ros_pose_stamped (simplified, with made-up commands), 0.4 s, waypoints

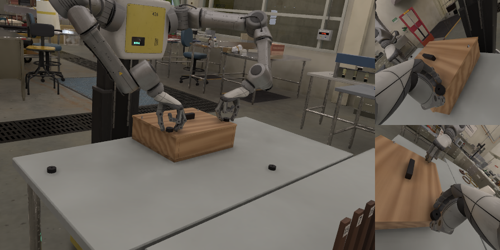R 550 -161 124, 1 2 -100, 47 88 2, 35, tips 14 25 135, 25 76 135, 7 76 135, -11 43 71. L 550 164 125, -2 -1 -100, 47 88 -2, 35, tips 14 -25 134, 26 -76 136, 7 -76 136, -10 -43 71. Base. Camera 1502 -966 529, -69 65 -30, 66 75 10
right_pose: {position: {x: 0.5500, y: -0.1608, z: 0.1241}, orientation: {x: 0.242, y: 0.970, z: 0.010, w: 0.004}}
right_gripper: {position: 0.0348}
right_thumb: {thumb_x: 0.0143, thumb_y: 0.0250, thumb_z: 0.1345}
right_index: {index_x: 0.0254, index_y: 0.0763, index_z: 0.1354}
right_middle: {middle_x: 0.0069, middle_y: 0.0758, middle_z: 0.1349}
right_ring: {ring_x: -0.0105, ring_y: 0.0434, ring_z: 0.0710}
left_pose: {position: {x: 0.5497, y: 0.1644, z: 0.1248}, orientation: {x: -0.244, y: -0.970, z: 0.008, w: 0.007}}
left_gripper: {position: 0.0348}
left_thumb: {thumb_x: 0.0144, thumb_y: -0.0252, thumb_z: 0.1341}
left_index: {index_x: 0.0257, index_y: -0.0761, index_z: 0.1358}
left_middle: {middle_x: 0.0065, middle_y: -0.0763, middle_z: 0.1355}
left_ring: {ring_x: -0.0105, ring_y: -0.0433, ring_z: 0.0714}
base: {forward: 0.0000, left: 0.0000, turn_left: 0.000}

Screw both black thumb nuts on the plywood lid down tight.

right_pose: {position: {x: 0.5513, y: -0.1609, z: 0.1250}, orientation: {x: -0.207, y: 0.978, z: 0.013, w: -0.005}}
right_gripper: {position: 0.0355}
right_thumb: {thumb_x: 0.0140, thumb_y: 0.0243, thumb_z: 0.1346}
right_index: {index_x: 0.0256, index_y: 0.0768, index_z: 0.1354}
right_middle: {middle_x: 0.0069, middle_y: 0.0759, middle_z: 0.1349}
right_ring: {ring_x: -0.0105, ring_y: 0.0435, ring_z: 0.0706}
left_pose: {position: {x: 0.5478, y: 0.1642, z: 0.1254}, orientation: {x: 0.204, y: -0.979, z: 0.012, w: -0.002}}
left_gripper: {position: 0.0353}
left_thumb: {thumb_x: 0.0140, thumb_y: -0.0249, thumb_z: 0.1341}
left_index: {index_x: 0.0258, index_y: -0.0768, index_z: 0.1358}
left_ring: {ring_x: -0.0105, ring_y: -0.0432, ring_z: 0.0711}
base: {forward: -0.0001, left: 0.0000, turn_left: 0.000}
